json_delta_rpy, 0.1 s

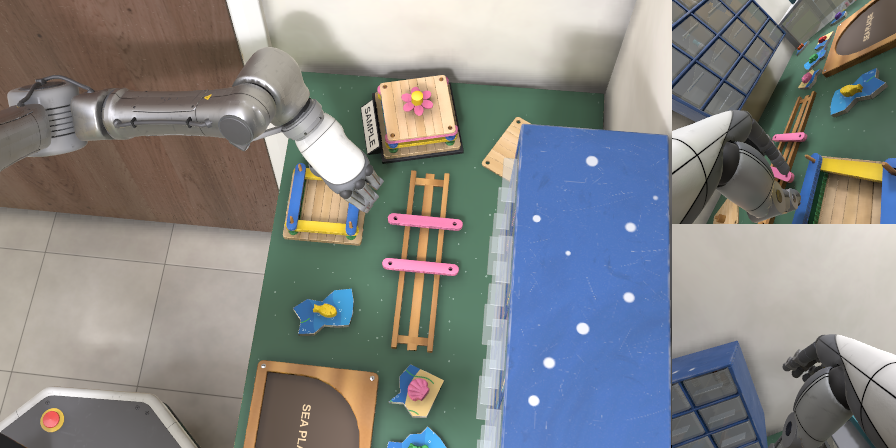R 580 -91 397, 53 58 -63, 81 -56 17, 104, tips 9 -10 133, 25 112 135, 7 113 135, -11 113 131. L 528 449 63, 27 5 -96, -69 71 -15, 10, tips 15 -32 135, 16 -69 135, 6 -47 80, -11 -43 71. Base. Camera 649 -185 1348, -10 41 -90, 99 9 -7

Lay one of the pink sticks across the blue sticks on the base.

{"left": {"position": {"x": 8.6, "y": -1.2, "z": 0.0}, "rotation": {"roll": 1.2, "pitch": -1.1, "yaw": -3.7}}}
